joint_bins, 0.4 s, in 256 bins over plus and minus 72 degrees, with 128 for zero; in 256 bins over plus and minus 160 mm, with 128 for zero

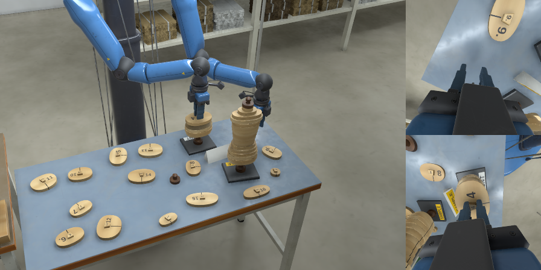R joints -54 23 83 0 -107 144, 370 181 164, 0 -1 -100, -100 0 0, 17. L joints 34 9 86 0 -95 -7, 423 444 68, 0 0 -100, 44 -90 0, 34. Torso joints 728. Base. Camera 1663 -407 1166, -71 34 -62, 41 91 3

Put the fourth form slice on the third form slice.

128 127 127 128 130 128 0 128 128 128 128 128 128 92 128 128 128 128
